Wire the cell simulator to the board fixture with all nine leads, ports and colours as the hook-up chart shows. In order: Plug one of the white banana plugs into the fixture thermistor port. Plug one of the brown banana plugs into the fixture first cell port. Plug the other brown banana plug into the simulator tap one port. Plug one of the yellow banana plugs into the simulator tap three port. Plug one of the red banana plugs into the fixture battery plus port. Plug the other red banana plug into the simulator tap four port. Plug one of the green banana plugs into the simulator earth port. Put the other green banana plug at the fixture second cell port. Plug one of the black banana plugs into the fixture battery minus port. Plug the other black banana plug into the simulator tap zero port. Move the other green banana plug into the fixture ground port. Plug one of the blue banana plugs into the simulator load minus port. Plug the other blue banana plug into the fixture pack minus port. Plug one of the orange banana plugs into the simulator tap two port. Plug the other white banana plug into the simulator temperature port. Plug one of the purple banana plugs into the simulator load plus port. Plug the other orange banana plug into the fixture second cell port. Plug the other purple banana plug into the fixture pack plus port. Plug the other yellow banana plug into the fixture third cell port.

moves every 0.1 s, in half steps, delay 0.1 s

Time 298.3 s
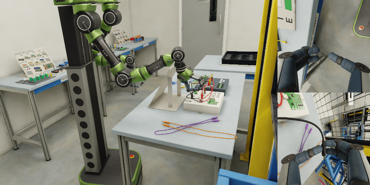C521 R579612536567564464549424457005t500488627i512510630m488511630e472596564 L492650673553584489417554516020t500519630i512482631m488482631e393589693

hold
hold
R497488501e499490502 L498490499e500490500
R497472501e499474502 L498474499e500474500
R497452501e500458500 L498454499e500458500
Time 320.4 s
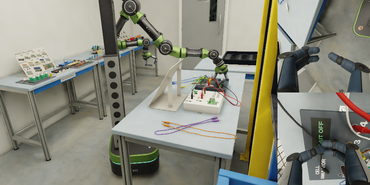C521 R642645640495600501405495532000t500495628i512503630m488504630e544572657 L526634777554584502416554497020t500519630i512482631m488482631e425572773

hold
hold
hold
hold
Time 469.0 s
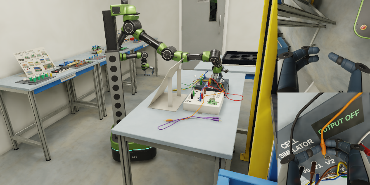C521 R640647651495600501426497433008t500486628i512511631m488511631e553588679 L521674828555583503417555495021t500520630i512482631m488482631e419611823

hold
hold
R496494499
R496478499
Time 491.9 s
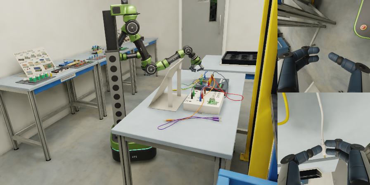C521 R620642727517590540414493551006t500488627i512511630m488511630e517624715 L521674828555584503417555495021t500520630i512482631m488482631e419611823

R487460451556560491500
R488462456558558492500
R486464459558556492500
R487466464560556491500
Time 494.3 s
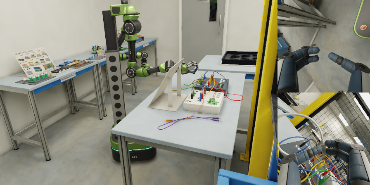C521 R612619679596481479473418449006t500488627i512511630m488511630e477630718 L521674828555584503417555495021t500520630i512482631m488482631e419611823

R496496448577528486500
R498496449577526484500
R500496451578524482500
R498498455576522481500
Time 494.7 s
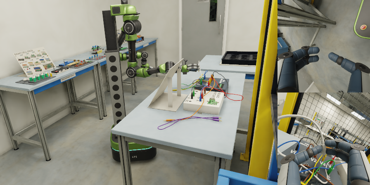C521 R612619669589488457457451424006t500488627i512511630m488511630e478630718 L521674828555584503417555495021t500520630i512482631m488482631e419611823

R498500461571518484500
R499502472555514487500
R500502481539510490500
R501500490521506494500
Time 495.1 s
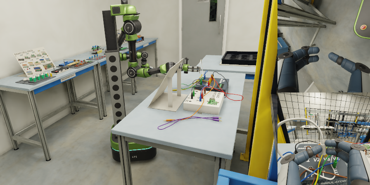C521 R612619662584500445446487417006t500488627i512511630m488511630e480630717 L521674828555584503417555496021t500520630i512482631m488482631e419611823

R501498496510502497500t500505498i500494497m500495498
R500498500
hold
hold
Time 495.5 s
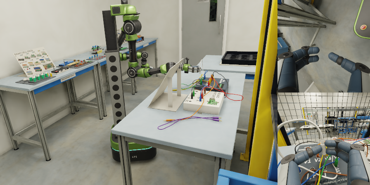C521 R612619661583503444444494417006t500488627i512511630m488511630e480630717 L521674828555584503417555495021t500520630i512482631m488482631e419611823

hold
R510500495504504501500
R523504489508510503500
R533512484511514504500
R535522484512514502500
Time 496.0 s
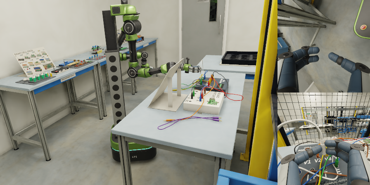C521 R613620661582504442442495418006t500488627i512511630m488511630e482630716 L521674828555583503417555495021t500520630i512482631m488482631e419611823

R530532487510512501500
R520544490508510503500
R510550495
R503552499
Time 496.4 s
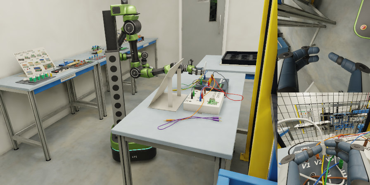C521 R619625658577509436436499423006t500488627i512511630m488511630e486630714 L521674828555584503417555496021t500520630i512482631m488482631e419611823

R498548499
R497542501
R497534501
R495526503
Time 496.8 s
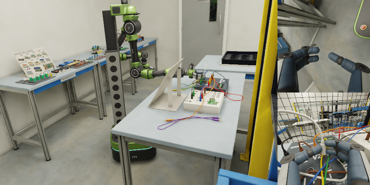C521 R619634658576510436435499424006t500488627i512511630m488511630e486630714 L521674828555584503417555495021t500520630i512482631m488482631e419611823

R485516506
R476506509
R468500512
R466498514
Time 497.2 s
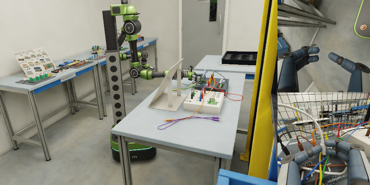C521 R618637658576510436435499424006t500488627i512511630m488511630e484631715 L521674828555584503417555496021t500520630i512482631m488482631e419611823

R465498516
R468498514
R477498511t500507497m500494497
hold
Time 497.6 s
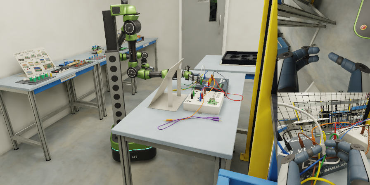C521 R612637661576510436435499424006t500488627i512511630m488511630e479630717 L521674828555584503417555495021t500520630i512482631m488482631e419611823

R508498494
R523496487
R534494480
R534492482
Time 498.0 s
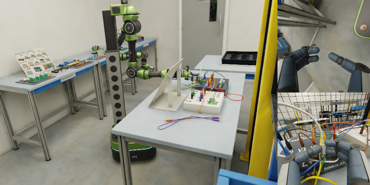C521 R612637661576510436435499424005t500488628i512511630m488510630e479630717 L521674828555583503417555495021t500520630i512482631m488482631e419611823

R525492487
hold
hold
hold
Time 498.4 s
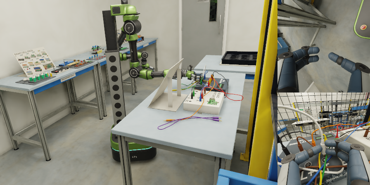C521 R617636658576510436435499424005t500488628i512511630m488510630e484631715 L521674828555584503417555496021t500520630i512482631m488482631e419611823

hold
hold
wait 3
R495504503501500498500
R493508502503500497500
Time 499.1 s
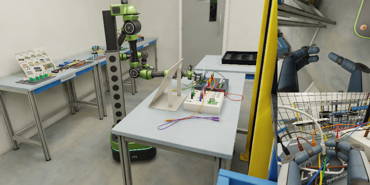C521 R617636658576510436435499424005t500488628i512511630m488510630e484631715 L521674828555584503417555495021t500520630i512482631m488482631e419611823

R493510502
R496508501
R497510501
R499510502
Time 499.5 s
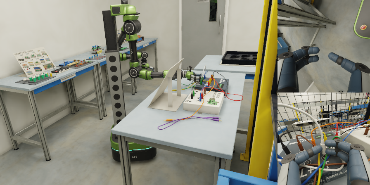C521 R616637658576510436435501424005t500488628i512511630m488510630e483631715 L521674828555584503417555496021t500520630i512482631m488482631e419611823

R499512502
R499512502
hold
hold
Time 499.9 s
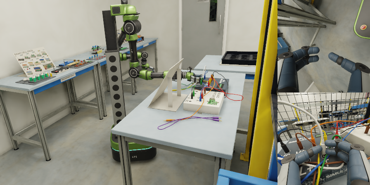C521 R616639658576510436435501424005t500488628i512511630m488510630e483631715 L521674828555583503417555495021t500520630i512482631m488482631e419611823

hold
R500510500501500503500t500508495i500493496m500493496
R500514500503500503500t500512492i500489494m500489494
R498520499505500504500t500513492
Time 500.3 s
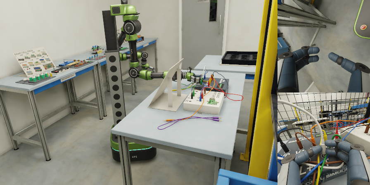C521 R616640658576510436435501424005t500488627i512511630m488510630e484631715 L521674828555583503417555495021t500520630i512482631m488482631e419611823

R497522501503500503500
R499524502
R499528502i500488494
R500528500
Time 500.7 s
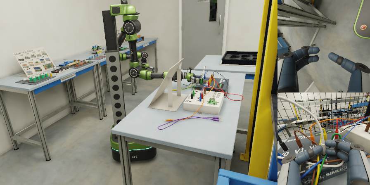C521 R616641658576511436435501424004t500490627i512511630m488510630e484630715 L521674828555583503417555495021t500520630i512482631m488482631e419611823

hold
hold
hold
R500514500
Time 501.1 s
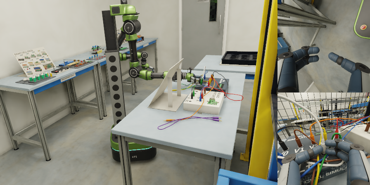C521 R616641658576511436435501424003t500490626i512511631m488510630e484630715 L521674828555583503417555495021t500520630i512482631m488482631e419611823

R498504499
R500498500
R500496500
hold
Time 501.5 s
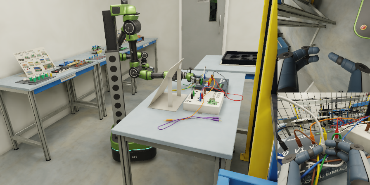C521 R616641658576513436435501424003t500490626i512511631m488510630e484631715 L521674828555584503417555495021t500520630i512482631m488482631e419611823

hold
hold
hold
Rt500510494i500489493m500490494
R499500502500500500500t500503498i500496496m500496497
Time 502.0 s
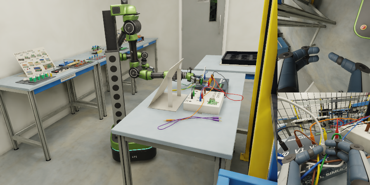C521 R616641658576513436435501424003t500490626i512511631m488510630e484631715 L521674828555584503417555495021t500520630i512482631m488482631e419611823

R501494503496498505500t500495502i500503499m500504499
R503490503492498510500t500493503i500505500m500506500
R504490501t500492503i500506500m500506500
R502494501m500505501
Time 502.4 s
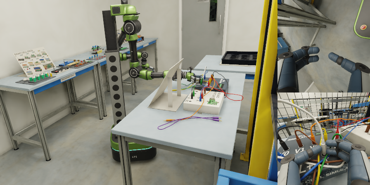C521 R617640659576513436436498423010t500486628i512513630m488513630e484631715 L521674828555584503417555496021t500520630i512482631m488482631e419611823

Rt500498501i500502500m500504501
hold
Rt500501500i500499500
hold
Rt500504500i500496500m500497500
Rt500505500i500495500m500495500
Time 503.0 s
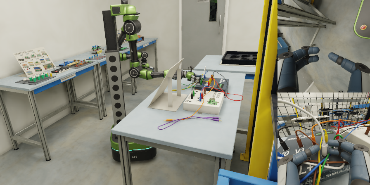C521 R617640659576514436436495423018t500482630i512517630m488518631e484631715 L521674828555584503417555495021t500520630i512482631m488482631e419611823

Rt500505500i500495500m500495500
Rt500505500i500495500m500495500
Rt500505500i500495500m500495500
Rt500500499i500501500m500495500
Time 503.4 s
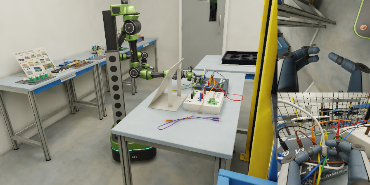C521 R617640659576514436436495423008t500487630i512512631m488514631e484631715 L521674828555584503417555496021t500520630i512482631m488482631e419611823

Rt500503498i500498499m500497499
Rt500507496i500495497m500495497
Rt500511494i500492496m500493495
Ri500492496m500492495
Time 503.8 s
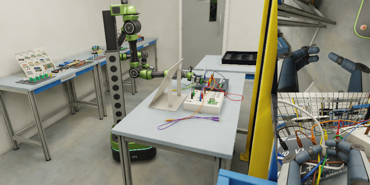C521 R617640659576514436436495423006t500488630i512511631m488512631e484631715 L521674828555584503417555496021t500520630i512482631m488482631e419611823

hold
hold
R499500502499500497500t500513491i500489494m500490494
R497504501499500496500t500515489i500488493m500488493
R497510501t500516489i500487493m500487493
